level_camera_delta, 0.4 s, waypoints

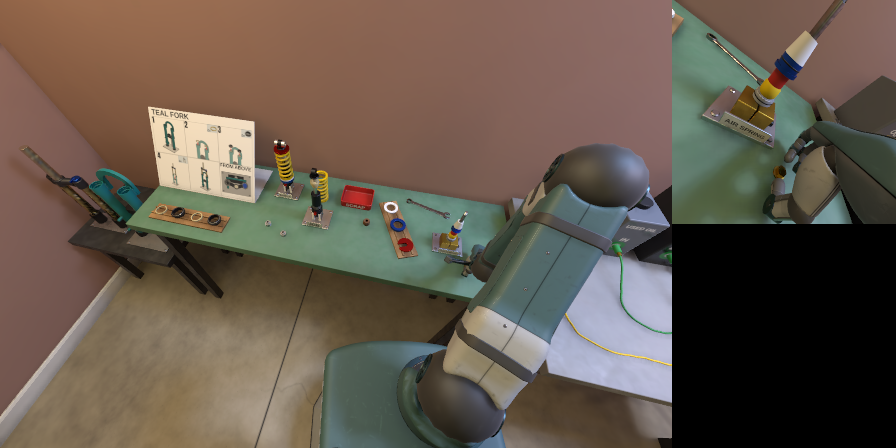R 438 799 422, 3 100 5, 59 -6 81, 16, tips 17 25 106, 17 69 107, 6 43 74. Base. Camera 798, 0 80 60, 100 0 0

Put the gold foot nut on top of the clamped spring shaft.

R500504500500500500495t500505500i500495500m500500499
